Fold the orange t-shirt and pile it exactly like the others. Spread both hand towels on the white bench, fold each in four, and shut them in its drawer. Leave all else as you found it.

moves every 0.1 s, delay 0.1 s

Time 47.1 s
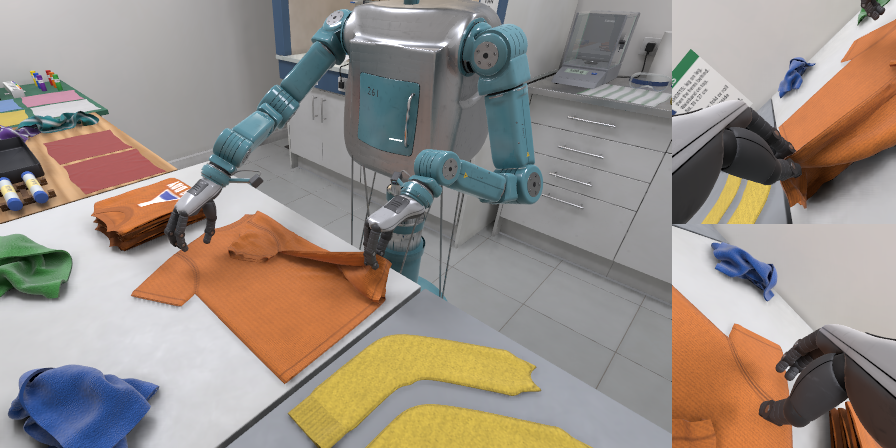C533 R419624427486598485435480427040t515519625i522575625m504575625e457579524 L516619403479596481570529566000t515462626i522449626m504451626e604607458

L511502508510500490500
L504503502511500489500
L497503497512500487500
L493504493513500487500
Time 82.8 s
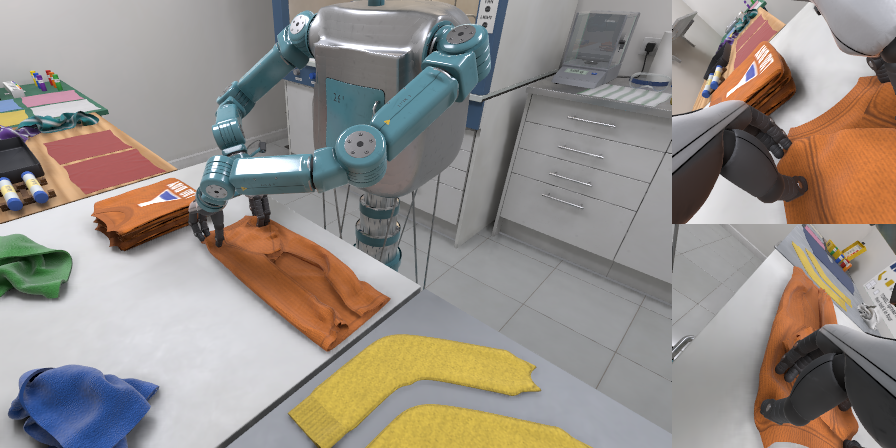C533 R447634467500600500552500414034t515522625i521571625m504571625e420584556 L422634444500600500578500437035t515479624i521428625m504429625e509574424

R501501498t500505500i500495500m500495500 L502502498t500495500i500504500m500505500
R501501498t500505500i500495500m500495500 L502501498t500495500i500504500m500505500
R501501498t500505500i500495500m500495500 L502501498t500495500i500504500m500505500
R501501498t500505500i500495500m500495500 Lt500495500i500504500m500505500
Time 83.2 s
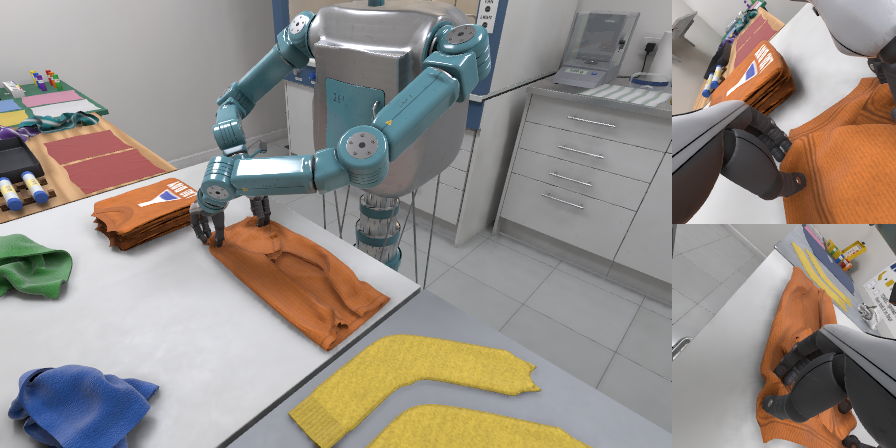C533 R448634466500600500552500414024t515527625i521566625m504566625e420584556 L423634443500600500578500437025t515474625i521433625m504435625e510574423

R501502498t500505500i500494500m500495500 L502501499t500495500i500505500m500505500
R501502498t500506500i500494500m500495500 L502502498t500495500i500505500m500505500
R501501498t500506500i500494500m500495500 L502502498t500494500i500505500m500505500
Rt500507499i500493499m500495500 L502501498t500494500i500505500m500505500
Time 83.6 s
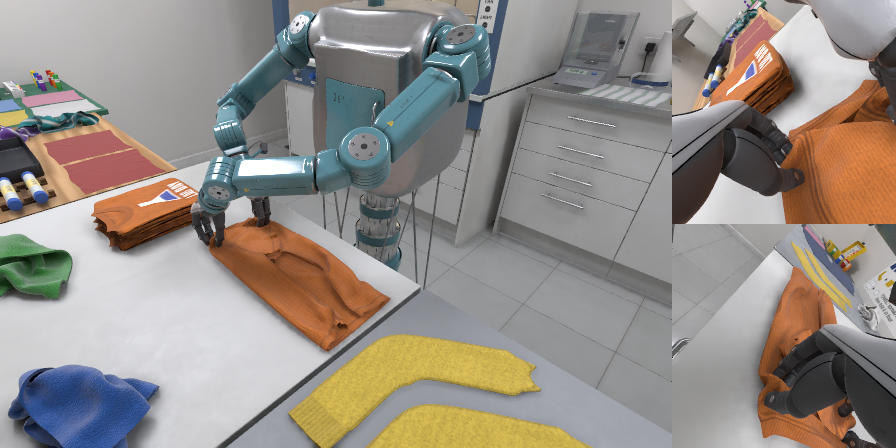C533 R448634465500600500552500414014t515532625i521560626m504560625e421584554 L424634442500600500578500437015t515470625i521438625m504441625e511575422

R500502498t501508499i500493499m500495500 L502502498t500494500i500506500m500505500
Rt501506499i500493499m500494499 Lt500493500i500506500m500506500
Rt501503499i500493499m500494499 Lt499493499i500507499m500506499
R500502500i500498499m500494499 Lt499491499i500508499m500506499
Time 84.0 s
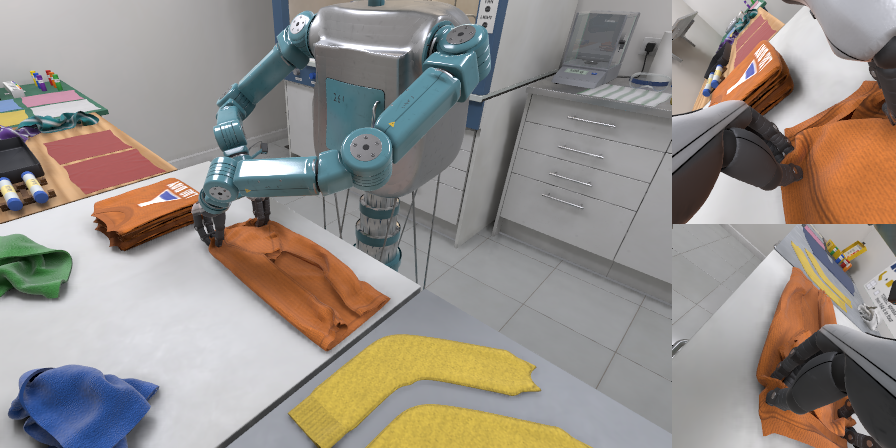C533 R449634464500600500552500414007t514534626i521556626m504556626e421585554 L425634442500600500578500437006t516466625i521442626m504446626e512575421

Rm500494500 Lt500496499i500508499m500506499
Rm500494500 Lt500494498i500506499m500503499
Rt501505499i499497499m500498499 Lt500488497i499506498m501503498
Rt501510498i499494499m501498498 Lt501483496i499508497m501504498
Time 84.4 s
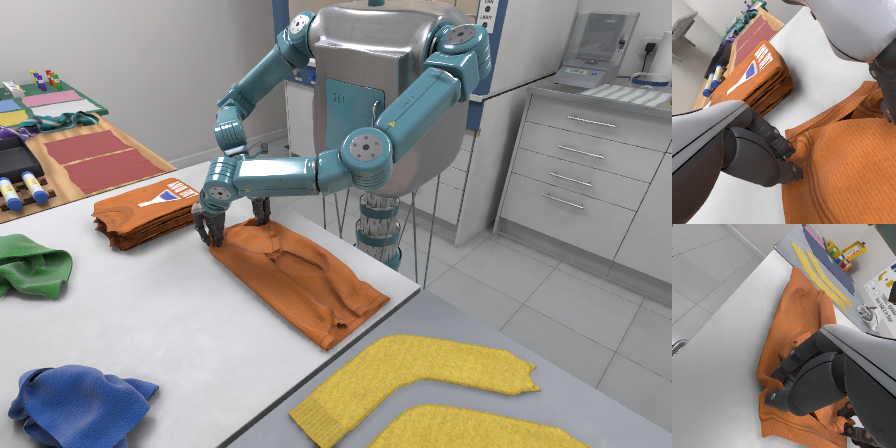C533 R449634464500600500552500414006t514533625i522555626m504552627e421585554 L425634442500600500578500437002t515466626i522446627m504450626e512575421

Rt502514496i499492497m501497497 Lt501482495i499509496m501505497
Rt502515496i499491497m501496498
R500501500m500495498 L500501500m500506497
R500498500 L501498500
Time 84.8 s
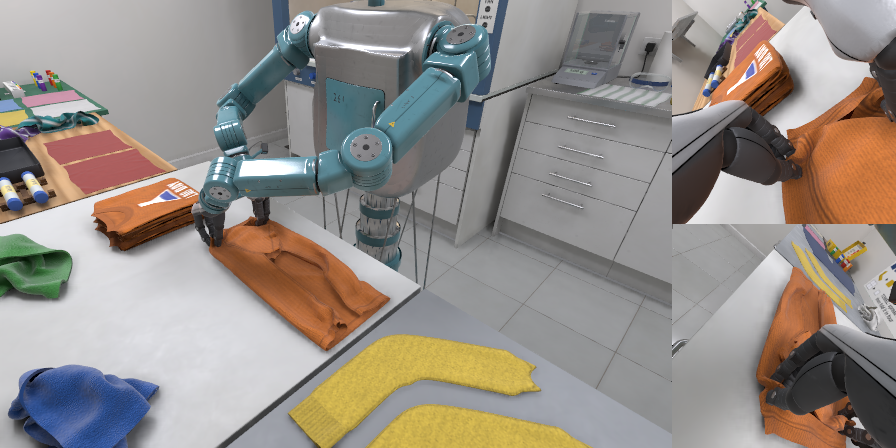C533 R449634464500600500552500414003t515534625i521553625m504552626e421585554 L425634442500600500578500437001t515463626i522446626m504449626e512575421

R500494500 L501494499
R500489499 L501489499
R501486498 L501486498
R502484498 L501484497
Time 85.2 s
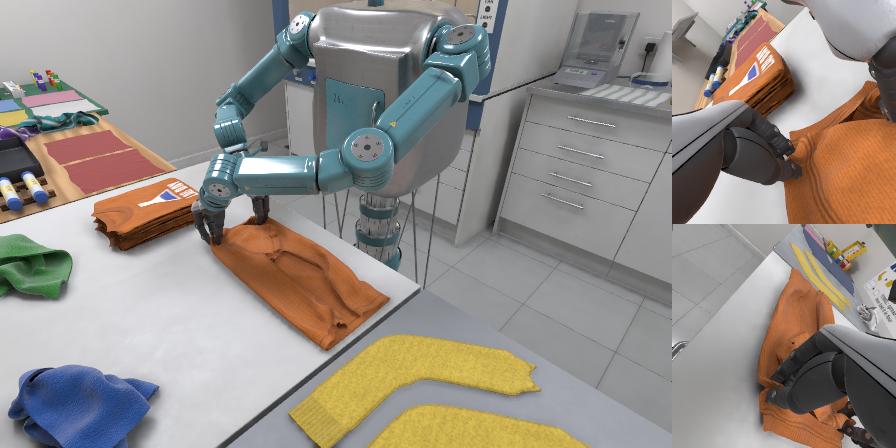C533 R449632464500600500552500414002t515535625i521553625m504552626e420584553 L425632442500600500578500437001t515463626i522446626m504449626e512574420

R503484497 L502484497
R504485496 L503485498
R504487496 L503488497
R503490497 L503490497
